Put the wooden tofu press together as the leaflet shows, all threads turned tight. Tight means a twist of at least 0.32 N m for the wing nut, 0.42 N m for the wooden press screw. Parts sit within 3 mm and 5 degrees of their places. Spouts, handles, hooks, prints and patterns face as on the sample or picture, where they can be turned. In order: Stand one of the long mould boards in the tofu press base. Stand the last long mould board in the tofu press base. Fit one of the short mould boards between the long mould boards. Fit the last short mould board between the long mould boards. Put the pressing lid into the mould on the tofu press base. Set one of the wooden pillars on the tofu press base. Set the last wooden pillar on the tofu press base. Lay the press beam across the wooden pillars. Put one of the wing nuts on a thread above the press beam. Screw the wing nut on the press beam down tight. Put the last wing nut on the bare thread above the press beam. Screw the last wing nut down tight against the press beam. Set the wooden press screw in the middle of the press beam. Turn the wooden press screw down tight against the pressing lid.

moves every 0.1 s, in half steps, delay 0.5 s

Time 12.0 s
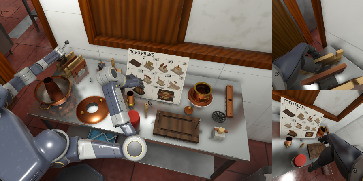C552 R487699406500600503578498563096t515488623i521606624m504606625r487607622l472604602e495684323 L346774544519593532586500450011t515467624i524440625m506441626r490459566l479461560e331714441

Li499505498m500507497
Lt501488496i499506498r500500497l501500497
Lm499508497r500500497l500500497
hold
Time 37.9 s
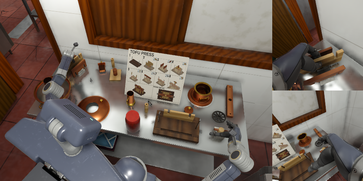C552 R603729367460564565585500553096t515488623i521606624m504606625r487607622l472604602e553744279 L366768533519593533587500450008t515464624i524442625m507442625r490459558l479460553e374725423

L556418454498512499500e480480491
L566432448498514499500
L574442443500514500500
L578456439500516500500
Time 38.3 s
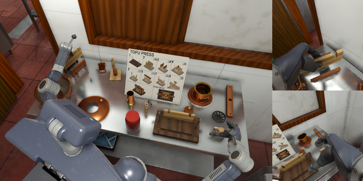C552 R602729367460564565585500553096t515488623i521606624m504606625r487607622l472604602e553744279 L371746529519593532585501447008t515464624i523442626m507442625r490458556l478459551e368716422

L582466436498516499500e495498497
L585476436499516497500e497500498
L586482434499518497500e503504502
L587490432498518499500e510506506
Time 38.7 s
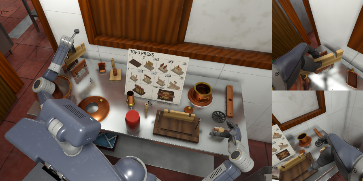C552 R602728367460564565585500553096t515488623i521606624m504606625r487607622l472604602e553744279 L383731520522593531581501441008t515465624i523442626m507442625r490458556l478459551e365714421

L587494432498518499500e516504509
L587500432498518499500e520510509
L589502433500518500500e524510511
L588504435500516500500e529506514
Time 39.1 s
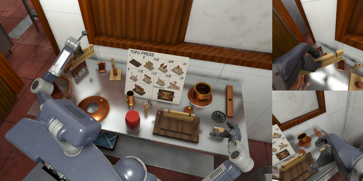C552 R603729367460564565585500553096t515488623i521606624m504606625r487607622l472604602e553744279 L401725507525593528573501432008t515465624i523442626m507442625r490458556l478459551e363714419

L586504434498516499500e532504516
L586504434498518499500e537502516
L586504434498518499500e543502518
L586504434500516500500e549498519
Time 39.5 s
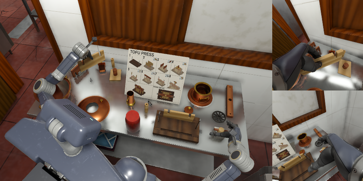C552 R603728367460564565585500553096t515488623i521606624m504606625r487607622l472604602e553744279 L423724490529593524562501422008t515465624i523442626m507442625r490458556l478459551e366716421

L584504433500516500500e541484517
L584504433500518500500e533454514
L584504433498518499500e540450514
L583504435498518499500e549458514
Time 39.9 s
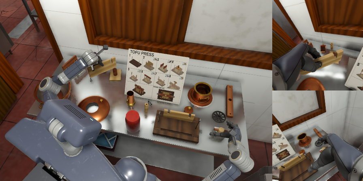C552 R603728367460564565585500553096t515488623i521606624m504606625r487607622l472604602e553744279 L440725478531593520553501415008t515465624i523442626m507442625r490458556l478459551e372717424

L585502436500518500500e556460511
L585504436500516500500e566474510
L585504436498516499500e577492507
L584504433498516499500e579498503
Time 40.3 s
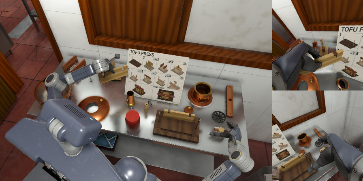C552 R603729367460564565585500553096t515488623i521606624m504606625r487607622l472604602e553744279 L462726461534593516541501409008t515465624i523442626m507442625r490458556l478459551e383709428

L584504433501518498500e580492497
L583502435501518498500e580492493
L583504435500516500500e583494487
L583504435500516500500e581496484
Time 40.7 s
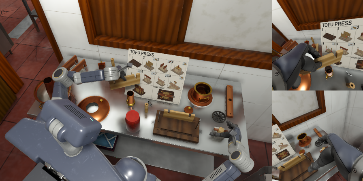C552 R603729367460564565585500553096t515488623i521606624m504606625r487607622l472604602e553744279 L479727449535593512530501405008t515465624i523442626m507442625r490458556l478459551e393704430

L583504435498518499500e582500477
L583504435498518499500e577502475
L582508436501516498500e575498469
L582510436501516498500e576500463
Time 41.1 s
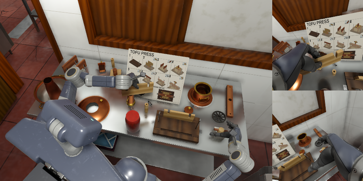C552 R603728367460564565585500553096t515488623i521606624m504606625r487607622l472604602e553744279 L498728434537593507518501402008t515465624i523442626m507442625r490458556l478459551e411702429

L583514435501516498500e571502460
L580522435500516500500
L578530439500516500500
L575540441499516497500t501488497i499507498r500499499l500499500
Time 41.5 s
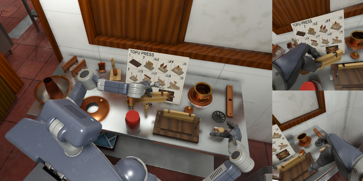C552 R603729367460564565585500553096t515488623i521606624m504606625r487607622l472604602e553744279 L520730418537593502503500400008t515465624i523442626m507442625r490458556l478459551e433701423

L571552444499516497500
L563566450501512498500
L551580460501510498500
L536588470501508498500
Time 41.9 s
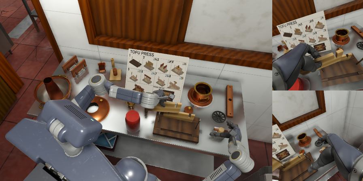C552 R603729366460564565585500553096t515488623i521606624m504606625r487607622l472604602e553744279 L536734406536593498493500400008t515465624i523442626m507442625r490458556l478459551e445702416

L522588482e514544476
L509574492498502499500e506532485
L500554496498502499500
L497532498
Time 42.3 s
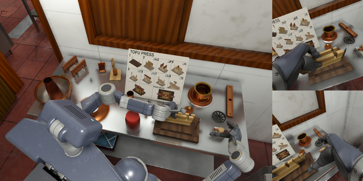C552 R603729367460564565585500553096t515488623i521606624m504606625r487607622l472604602e553744279 L552747394536593494482500402008t515465625i523442626m507442625r490457556l478458551e457708406

L496512500
hold
hold
hold
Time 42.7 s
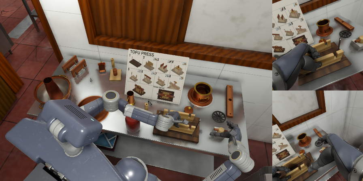C552 R603729367460564565585500553096t515488623i521606624m504606625r487607622l472604602e553744279 L557766390536593492479500402008t515465625i523442626m507442625r490457556l478458551e460719400

hold
hold
L495496502
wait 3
L497504498500500496500
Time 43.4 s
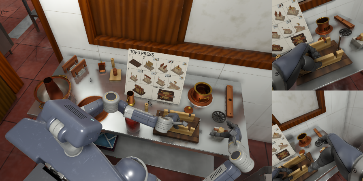C552 R603729367460564565585500553096t515488623i521606624m504606625r487607622l472604602e553744279 L557768390536593492479500402008t515465625i523442626m507442625r490457556l478458551e460720400

L497510498499498493500
L497508498
hold
hold
Lm499505498
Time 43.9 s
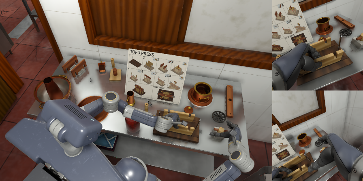C552 R603729367460564565585500553096t515488623i521606624m504606625r487607622l472604602e553744279 L557768391537593492479500402008t515465625i523442626m507442625r490457556l478458551e459720401

hold
L497500501
L497504501
L497506501
L497508498
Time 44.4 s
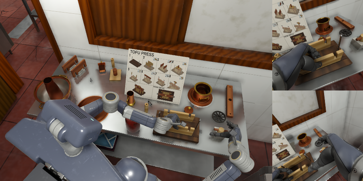C552 R603729367460564565585500553096t515488623i521606624m504606625r487607622l472604602e553744279 L557769391539592492480501402008t515465625i523442626m507442625r490457556l478458551e459721401

L497508498
L497510498
L497508501
L497504501
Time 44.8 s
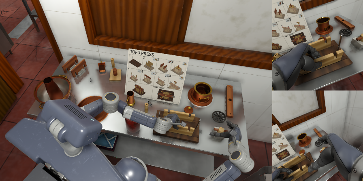C552 R603729367460564565585500553096t515488623i521606624m504606625r487607622l472604602e553744279 L557771391539592492480500402008t515465625i523442626m506442625r490457556l478458551e459722401

hold
hold
Lt501491497i499505498m500504499
Lt500497499i500502499m500501499
